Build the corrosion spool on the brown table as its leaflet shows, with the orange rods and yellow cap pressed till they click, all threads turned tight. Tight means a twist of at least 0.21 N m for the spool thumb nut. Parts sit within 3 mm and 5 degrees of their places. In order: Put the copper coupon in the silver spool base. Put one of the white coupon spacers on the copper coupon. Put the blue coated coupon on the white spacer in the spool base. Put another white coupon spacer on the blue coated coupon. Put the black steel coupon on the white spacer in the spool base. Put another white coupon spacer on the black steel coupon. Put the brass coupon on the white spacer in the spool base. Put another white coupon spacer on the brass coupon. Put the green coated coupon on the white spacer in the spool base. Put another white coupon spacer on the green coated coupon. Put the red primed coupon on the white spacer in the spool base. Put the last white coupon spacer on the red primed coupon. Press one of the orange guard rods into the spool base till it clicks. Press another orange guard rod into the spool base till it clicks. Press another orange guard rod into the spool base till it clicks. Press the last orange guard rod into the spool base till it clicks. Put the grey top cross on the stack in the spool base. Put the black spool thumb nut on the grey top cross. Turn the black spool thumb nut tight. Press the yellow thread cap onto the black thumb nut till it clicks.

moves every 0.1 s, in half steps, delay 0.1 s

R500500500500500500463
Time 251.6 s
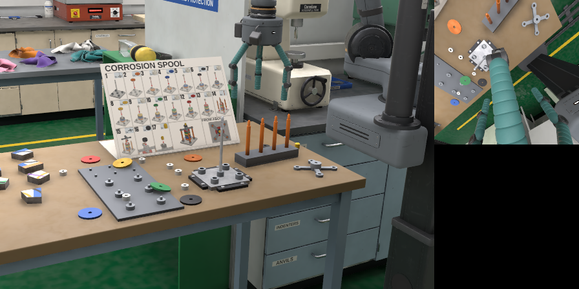C519 R528586607499600501588500547128e577479601

R491508511
R474518529
R456530549500502500500
R444540562
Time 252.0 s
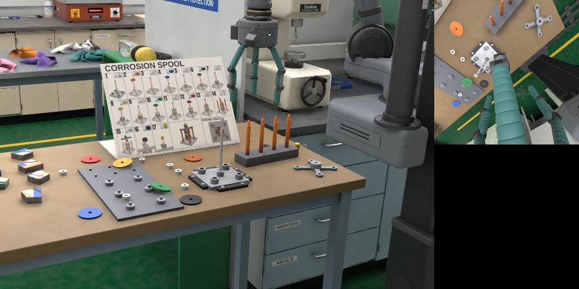C519 R525588611500600501588500547108e574480602

R438546569500502500500
R436546573501504502500
R436548573
R437552570501502502500
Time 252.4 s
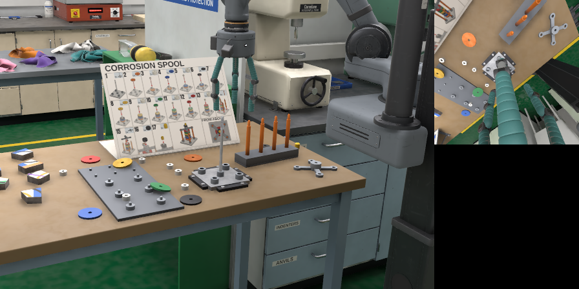C519 R510599628501600500589500545091e555491613

R439558566501502502500
R442562563
R447570560502502503500
R449576556
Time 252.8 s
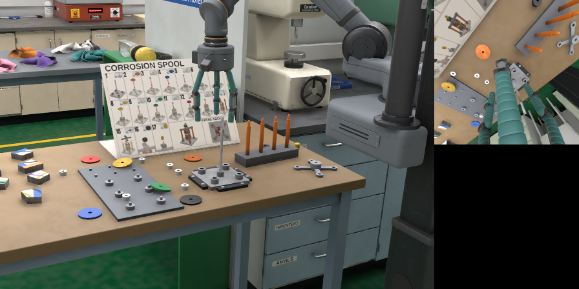C519 R498613642501600499590499544091e541505622

R453582551502504503500
R458586547
R463582541
R466576534502502503500
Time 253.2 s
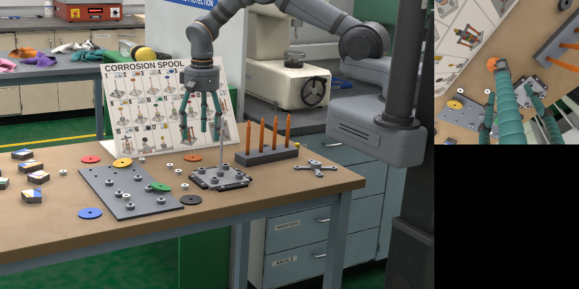C519 R491629651501600499591499542091e533518628

R474558526
R483536517
R490518510
R494506502501500502500
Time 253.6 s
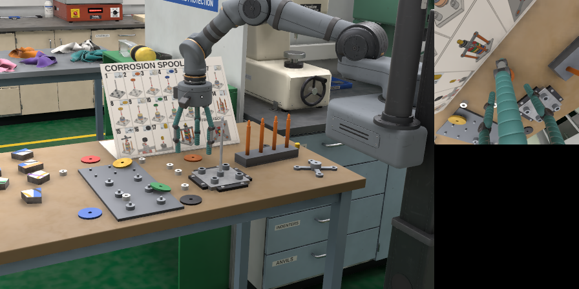C519 R486639656501600500591499541091e528532631

hold
R498500501
hold
hold
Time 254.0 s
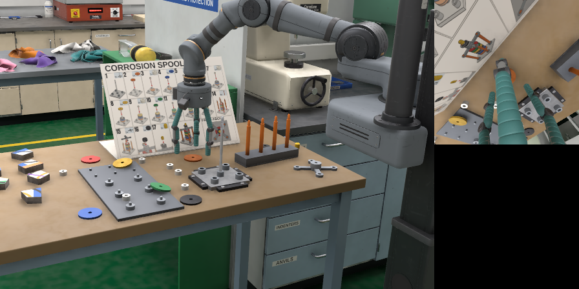C519 R486640656500600500591500541091e528534632

hold
R498520501500500500460
R497536502500500500460
R498530501500500500460
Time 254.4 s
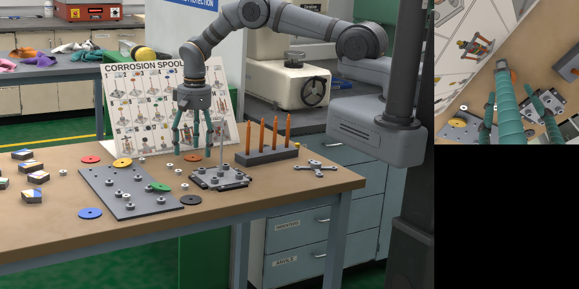C519 R486644656500600500591500541086e527537632

R498510501500500500461
hold
hold
hold
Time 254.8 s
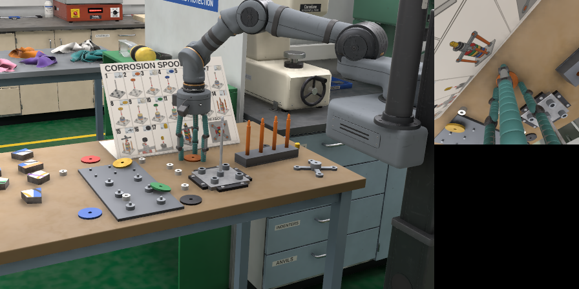C519 R485645657500600500591500541053e527538632

hold
hold
R500498500500500500494
R502474499
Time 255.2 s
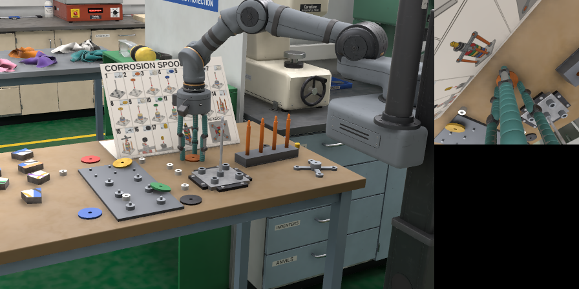C519 R485645657500600500591500541052e527538632

R504444495
R510418480
R519408464
R526410447
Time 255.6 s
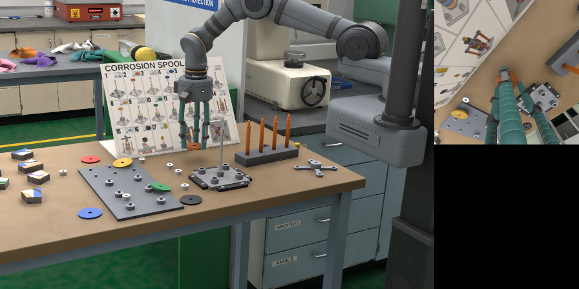C519 R487632654499600501591500541052e529528630

R533418437
R536422430
R538424429
R536424430
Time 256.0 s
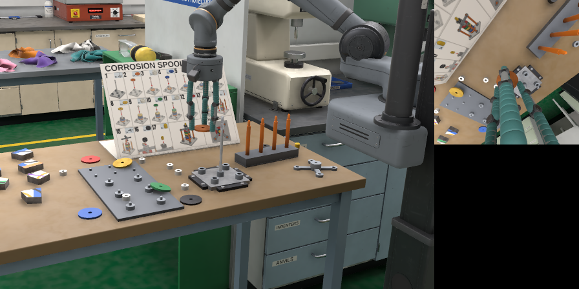C519 R493615640499600501591500541052e537509622

R536426433
R531436441
R524450451
R514468468
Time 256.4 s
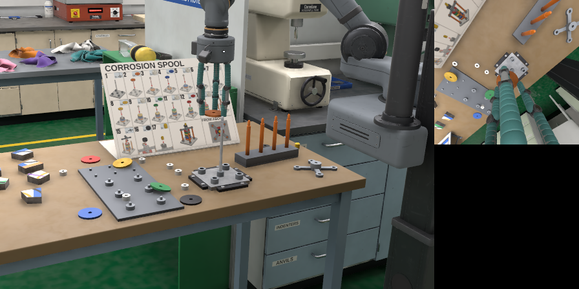C519 R500600627499600501591500541052e547495612

R507482483
hold
R502498499
hold
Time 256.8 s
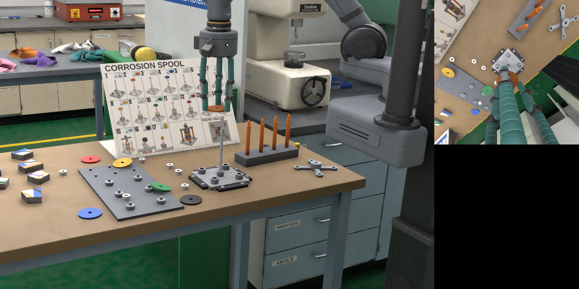C519 R502597624500600500591500541052e550492609

hold
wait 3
R508500484
R515502470
R517502466
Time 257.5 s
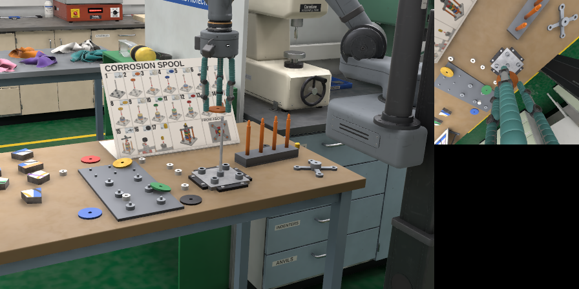C519 R503597622500600500591500541052e550491609

R515502472
R510504483
R504506492
R502506496
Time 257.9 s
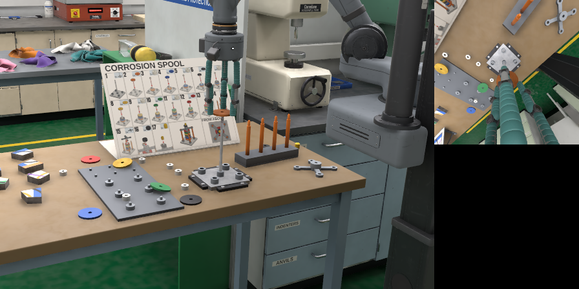C519 R506598617500600500591500541052e552489606

R500506500
R500506500
R500506500
R500510500
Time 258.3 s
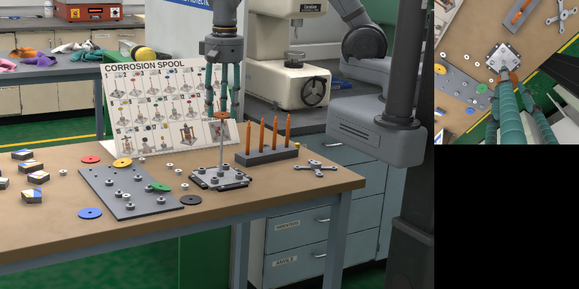C519 R506599616500600500591500541052e551490606

R500518500
R500540500
R500564500
R501588502
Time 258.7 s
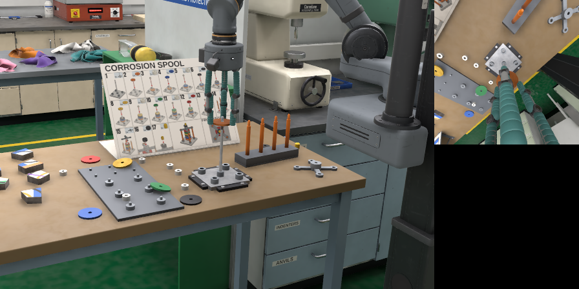C519 R506606616500600500591500541052e549492607

R501602502e456556517
R500602500
R501594502
R501570502
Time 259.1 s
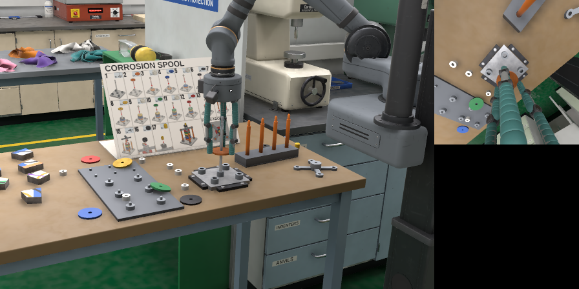C519 R506630616501600499591500541052e536506610

R501544502
R501520502
hold
R501500502
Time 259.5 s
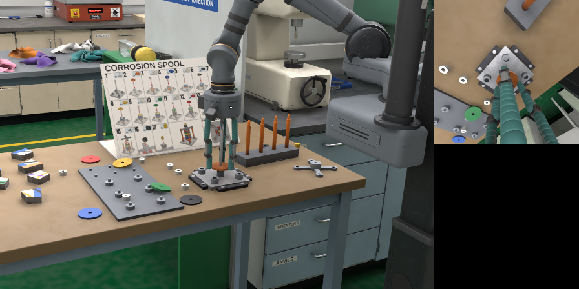C519 R506636616500600500591500541052e533510611

hold
R501498502500500500512
hold
hold
R500496500
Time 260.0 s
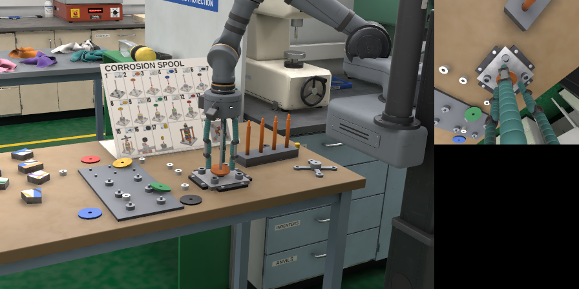C519 R506636617500600499591500541064e534510611

R499494498502498499500
R499492498502490499500
R499488498500482500500
R494486495500472500500
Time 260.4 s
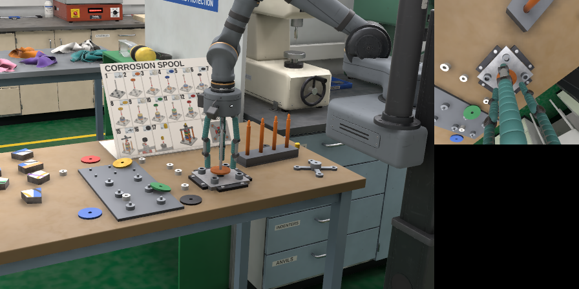C519 R505634616500600500589500546064e534510611

R487488489500466500500
R478492484500464500500
R473498480500464500500
R472502478498464501500
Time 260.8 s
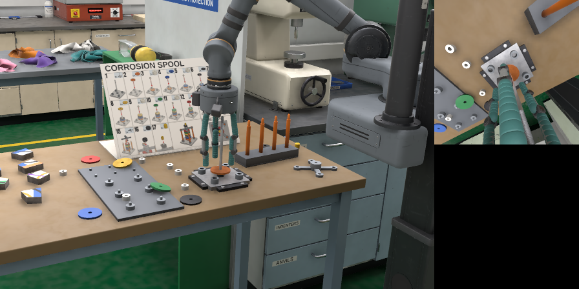C519 R502632614500600500575500566064e534508609

R472502478498464501500
R473502480500464500500
R472502478500462500500
R472502478500462500500
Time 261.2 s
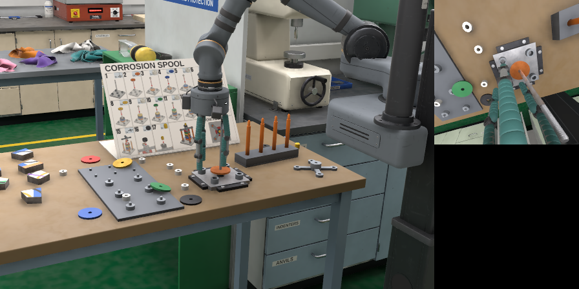C519 R496632609500600500554500584064e531510605

R473502480500464500500
R473504480498464501500
R473508480498464501500
R476512480500464500500
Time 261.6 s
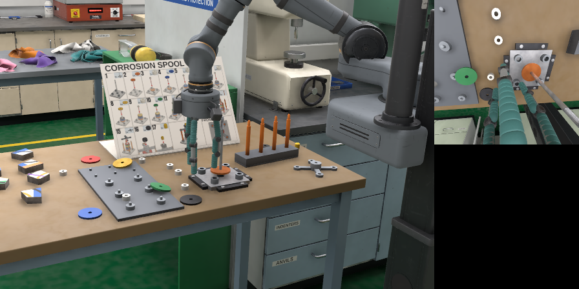C519 R490633604500600500526500597064e526514601

R477516482500464500500
R478520484500464500500
R480522485500464503500
R481520484500466503500
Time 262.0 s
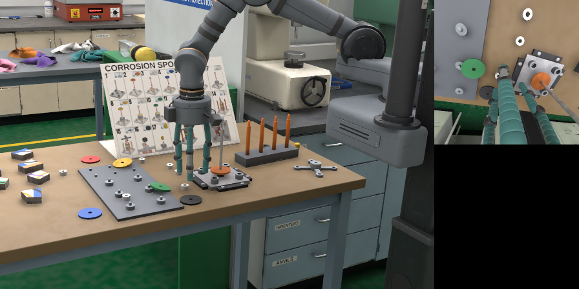C519 R485638601500600500499500600064e522518599

R483516487500472500500
R489512491500480500500
R494508495500488500500
hold
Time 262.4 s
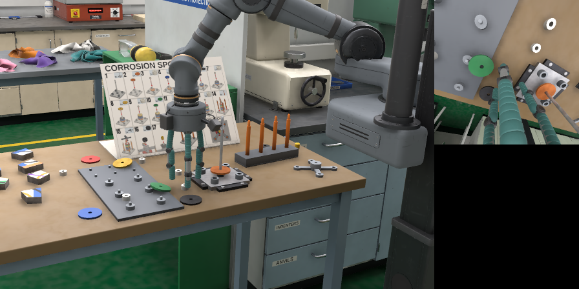C519 R483640599500600500483500599064e520521597

R500500500
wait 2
R500500500500500500466
hold
R499512498
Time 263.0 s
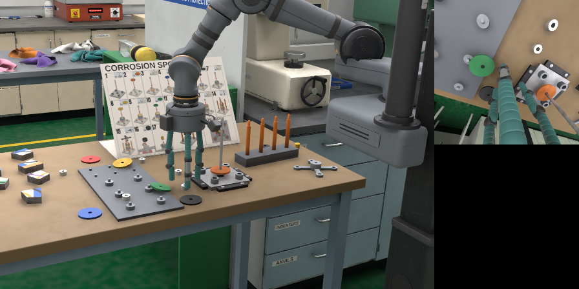C519 R482640598500600500482500598062e520522597

R498526497
R498522497
hold
hold
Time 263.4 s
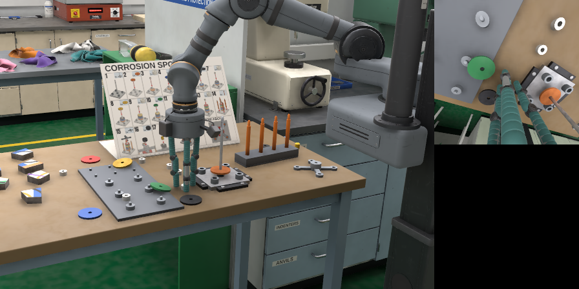C519 R482644598501600500482500598030e519525596

hold
R500500500498500501481
hold
hold
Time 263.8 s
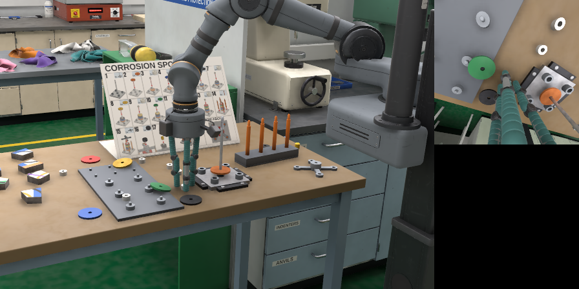C519 R482644598500600499482501598026e519524597

hold
hold
hold
R500500500500500500492
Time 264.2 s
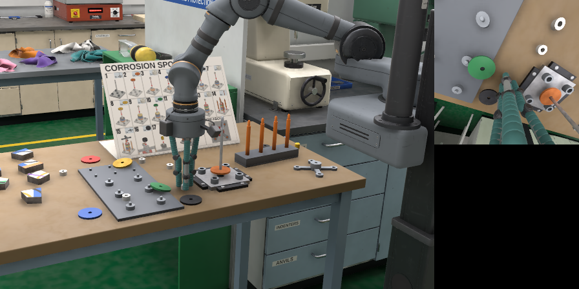C519 R482644598500600499482501598018e519524597

hold
R500496500
R500476500
R501450502
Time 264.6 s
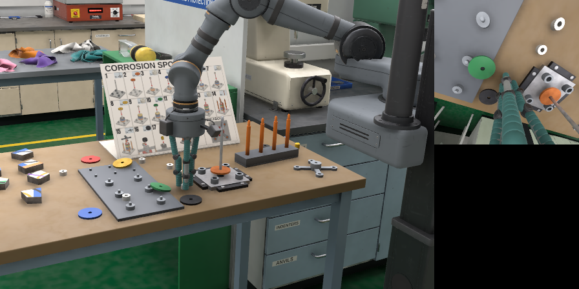C519 R482642598500600499482501598017e520523597

R507426507
R514414512
R521410519
R529412523
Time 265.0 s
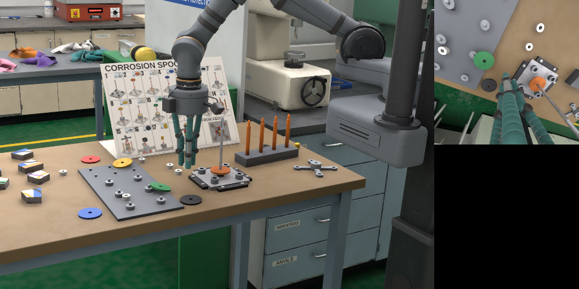C519 R485625600499600500482500598017e527510598

R537414530
R541418537
R545422542
R545424542
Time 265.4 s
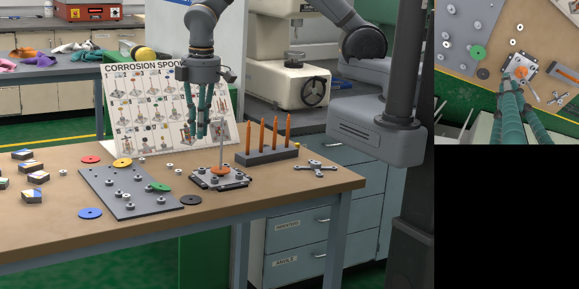C519 R493607608499600500482500598017e540497603

R542428539
R538438532
R526470523
R515500514
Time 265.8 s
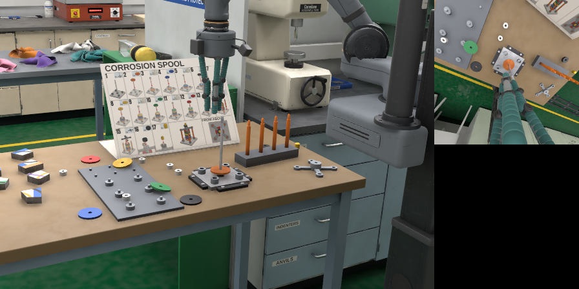C519 R501594615499600500482500598017e551490606

R505510507
hold
R500500500
hold
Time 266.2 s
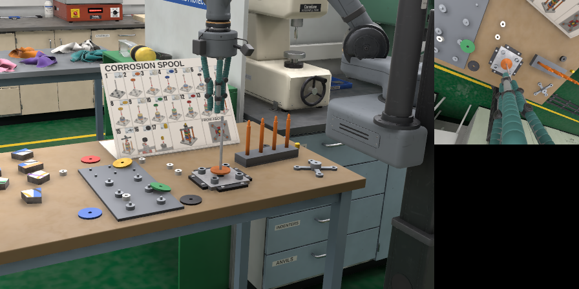C519 R502596615500600500482500598017e550491606

hold
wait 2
R508502501
R517502503
R520502503
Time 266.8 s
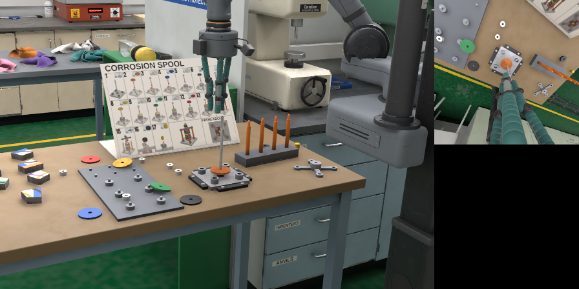C519 R502596616500600500482500598017e551491606

R517504503
R511506502
R506506501
R503506500
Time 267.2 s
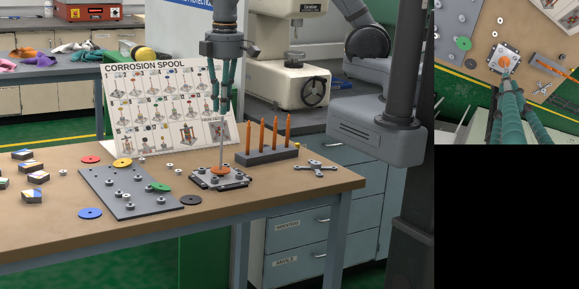C519 R506597616500600500482500598017e553490607

R500506500
R500506500
R500508500
R500510500
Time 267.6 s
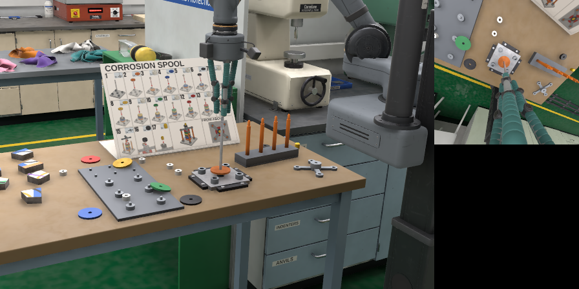C519 R506598616500600500482500598017e553490607

R500514500
R500526500
R500544500
R500564500
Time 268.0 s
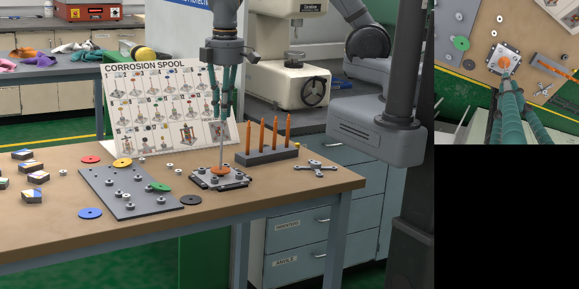C519 R506603616500600500482500598017e549493608

R500580500
R500590500501500502500
R501592502
R501584502
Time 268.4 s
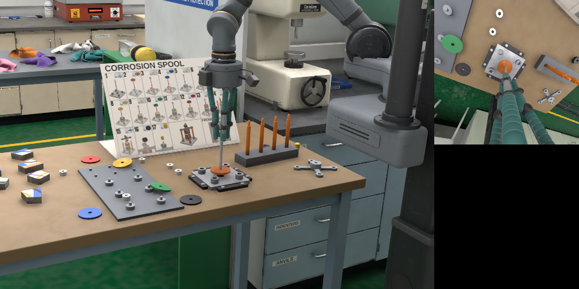C519 R506618616501600500482500598018e542499609

R501572502
R501552502
R501532502
R500516500
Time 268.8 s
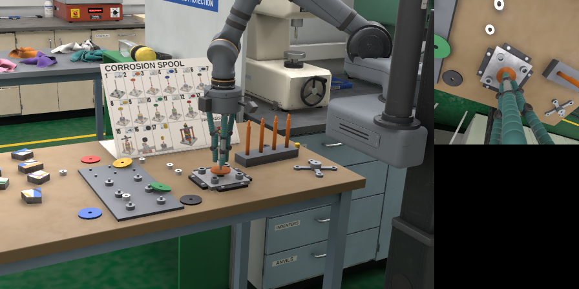C519 R506634616500600500482500598018e535509611

hold
hold
hold
hold
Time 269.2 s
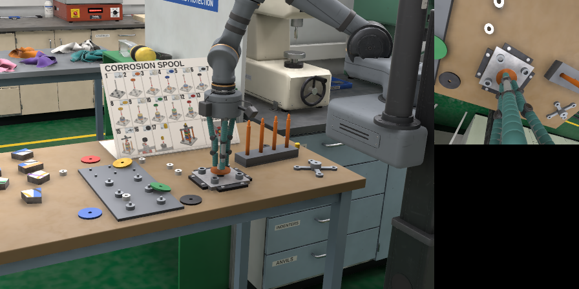C519 R506636616500600500482500598018e534511611

R500498500500500500510
hold
R500498500
R500494500
R500476500
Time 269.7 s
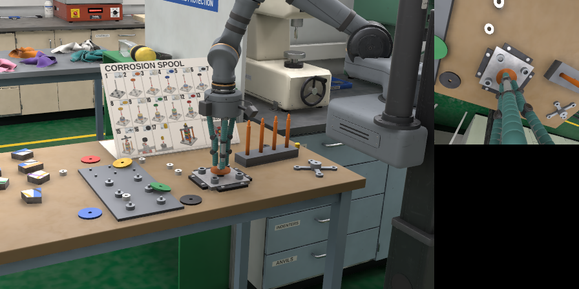C519 R506635616500600500482500598021e535510611

R500454500
R500432500
R500418500
R500410500
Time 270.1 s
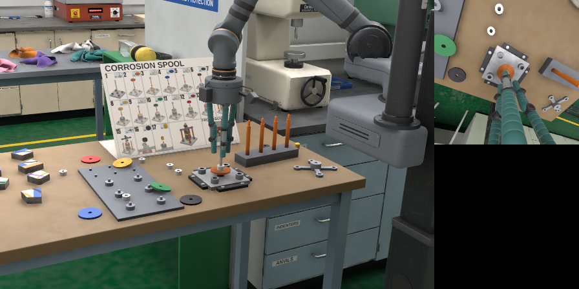C519 R506621616499600500482500598028e541501609

R500408500
R500408500
R500412500
R499422498
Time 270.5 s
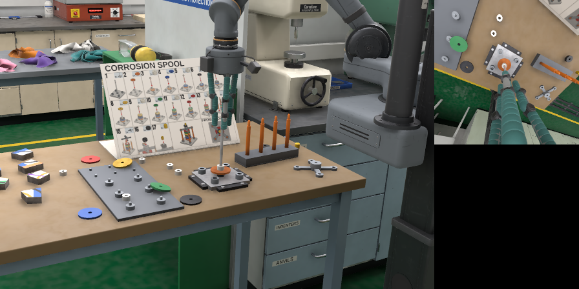C519 R506602616499600500482500598028e551491607

R499438498
R500464500
R498488501
hold
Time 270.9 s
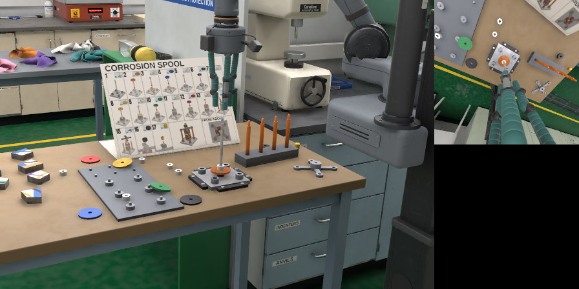C519 R506593616499600500482500598028e555488606

hold
hold
B500500506
B500500517
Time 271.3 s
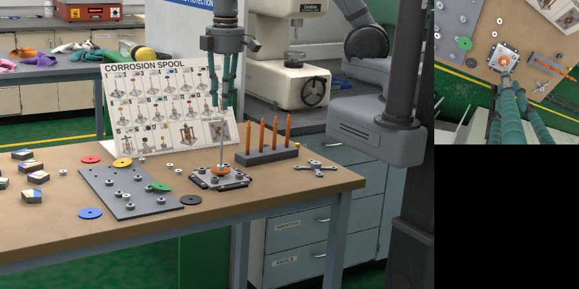C519 R506593616500600500482500598028e554488606

B500500531
B500500543
B500500553
B500500561
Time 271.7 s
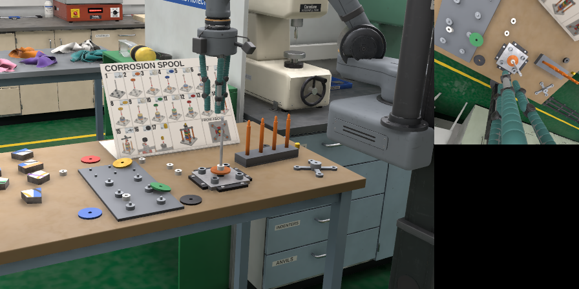C519 R500593604500600500472500596028e550488600

B500500568
B500500574
B500500577
B500500578
